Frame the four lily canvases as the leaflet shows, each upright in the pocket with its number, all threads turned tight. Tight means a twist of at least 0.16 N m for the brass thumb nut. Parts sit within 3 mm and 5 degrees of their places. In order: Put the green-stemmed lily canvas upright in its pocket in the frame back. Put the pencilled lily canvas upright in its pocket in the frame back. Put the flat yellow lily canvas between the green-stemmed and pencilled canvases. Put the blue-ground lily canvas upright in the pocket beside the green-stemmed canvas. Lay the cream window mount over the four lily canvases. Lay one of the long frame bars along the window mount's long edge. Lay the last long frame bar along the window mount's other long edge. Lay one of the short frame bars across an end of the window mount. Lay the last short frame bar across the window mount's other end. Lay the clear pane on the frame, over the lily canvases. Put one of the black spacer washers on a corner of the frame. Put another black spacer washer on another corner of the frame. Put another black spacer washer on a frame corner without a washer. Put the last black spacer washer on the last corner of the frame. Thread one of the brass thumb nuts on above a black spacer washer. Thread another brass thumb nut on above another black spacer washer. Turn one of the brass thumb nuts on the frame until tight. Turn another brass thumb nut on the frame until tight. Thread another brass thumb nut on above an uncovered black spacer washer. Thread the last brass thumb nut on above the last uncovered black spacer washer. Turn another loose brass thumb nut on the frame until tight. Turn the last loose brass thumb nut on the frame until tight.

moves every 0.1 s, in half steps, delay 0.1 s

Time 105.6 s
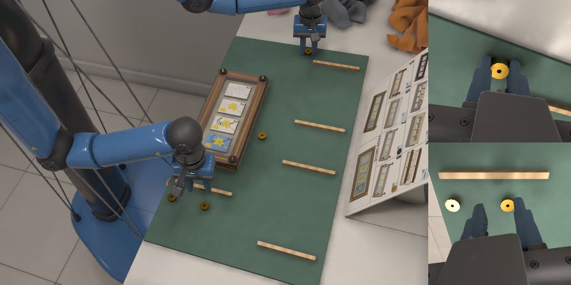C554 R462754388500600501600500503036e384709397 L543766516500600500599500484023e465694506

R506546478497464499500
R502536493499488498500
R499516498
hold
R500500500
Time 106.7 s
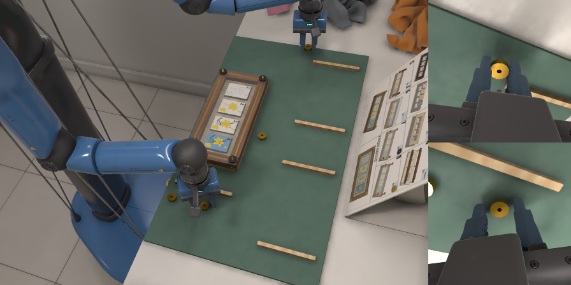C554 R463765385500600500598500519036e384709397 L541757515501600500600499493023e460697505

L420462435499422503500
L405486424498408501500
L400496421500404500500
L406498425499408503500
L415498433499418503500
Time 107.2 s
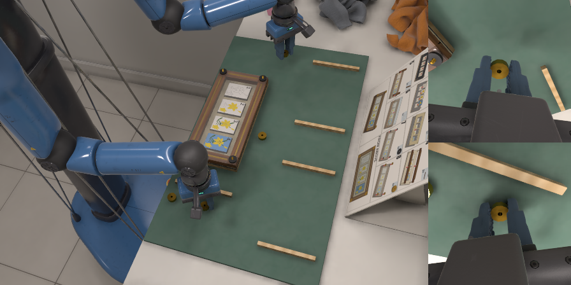C554 R463766385500600500598500519022e384709397 L518749496501600500576499565023e437706499

L431498446499434503500
R500500500 L455500462498454501500
L474500478498474501500
L488500492500488500500
hold
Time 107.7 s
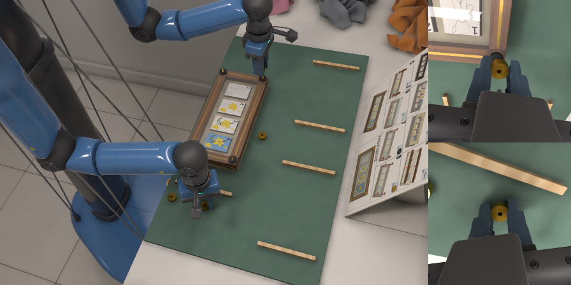C554 R463766385500600500598500519022e384709397 L504749485500600500539500592023e427708498

hold
R501480502500498500500 L507508495
R501458504500494500500 L512516493
R508438516500480500500 L509516496
R519428531500460500500 L504512499
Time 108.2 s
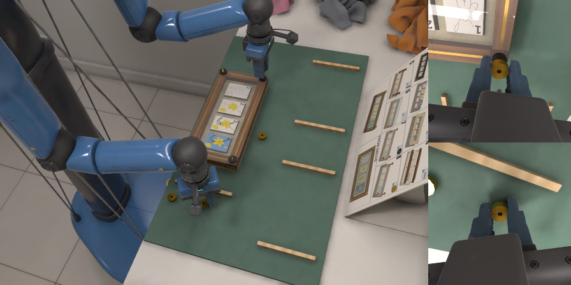C554 R463760386500600500597500523022e385709397 L506751484500600500539500592023e429708498

R531446550501434502500 L500508500
R540472568501414502500 L500506500
R545488575500406500500 L500506500
R544494573500406500500 L500508500
R541496565502414499500
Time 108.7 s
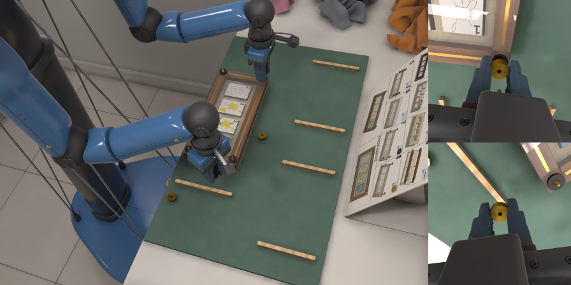C554 R473749403500600499557501582022e397707399 L506754484500600500539500592023e428708498

R533496556502426499500 L500502500
R524496540502448499500
R516498524502468499500
R507500512500484500500
R501500504
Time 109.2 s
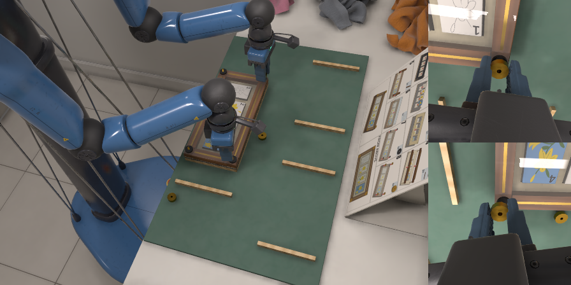C554 R480749414500600500508500600022e403706402 L506754484500600500539500592023e428708498

hold
hold
hold
R508508499
R514516499
R510516498
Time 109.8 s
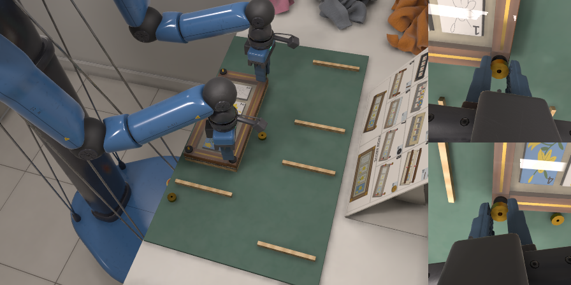C554 R481750414500600500507500600022e404706402 L506754484501600500539500592023e428708498

R504510499
R502508499
R500508500
R500508500
R500506500
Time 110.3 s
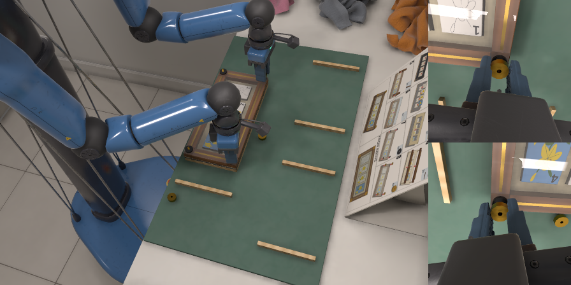C554 R482753414500600500507500600022e404706402 L506754484500600500539500592023e428708498

hold
hold
R500500500500550500500 L500502500500550500500
R500500500500600500500 L500502500500600500500
R500500500500614500500 L500502500500616500500
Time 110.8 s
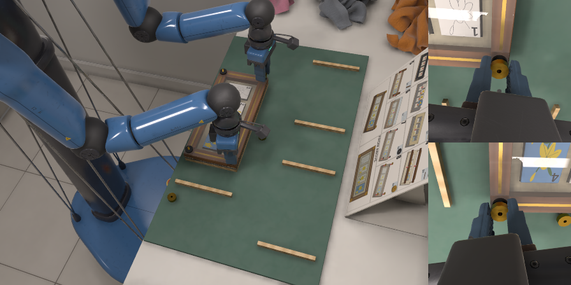C554 R482754414500600500533500594022e404706402 L506754484500600500561500579023e428708498

R500500500500616500500 L500502500500618500500
R500500500500618500500 L500502500500618500500
R500500500500618500500 L500502500500618500500
R500500500500616500500 L500502500500620500500
R500500500500616500500 L500502500500620500500
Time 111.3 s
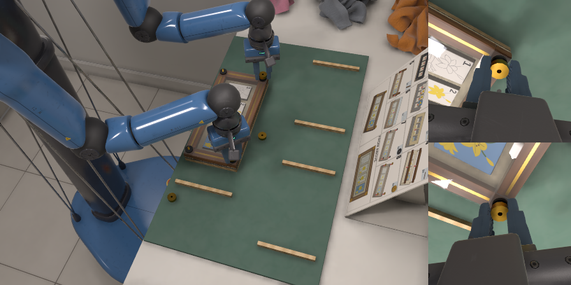C554 R482754414500600500599500512022e404706402 L506754484500600500598500480023e428708498

R500500500498618501500 L500502500500618500500
R500500500498616501500 L500502500500618500500
R500500500500616500500 L500502500500618500500
R500500500500618500500 L500502500500618500500
R500500500500618500500 L500502500500618500500
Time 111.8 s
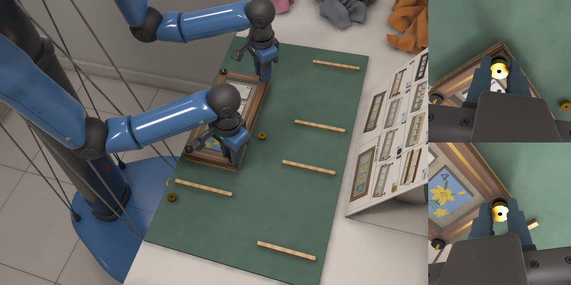C554 R482754414500600500554500416022e404706402 L506754484500600500524500403023e429708498

R498500501500616500500 L500502500499620498500
R498500501500616500500 L500502500499620498500
R498500501500618500500 L500502500500618500500
R498500501500618500500 L500502500500618500500
R498500501500616500500 L500502500500618500500
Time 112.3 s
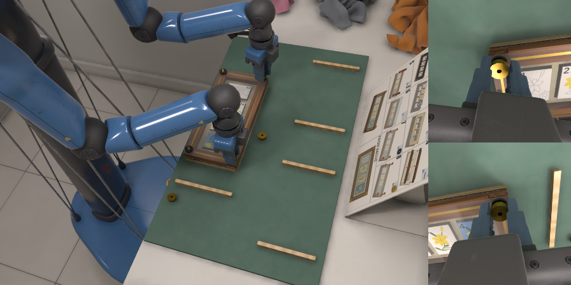C554 R482754414500600500448500415022e404706402 L506754484500600500423500436023e429708498

R498500501500616500500 L500502500500618500500
R498500501500616500500 L500502500499618498500
R498500501500618500500 L500502500499618498500
R498500501500618500500 L500502500500618500500
R500500500500616500500 L500502500500618500500
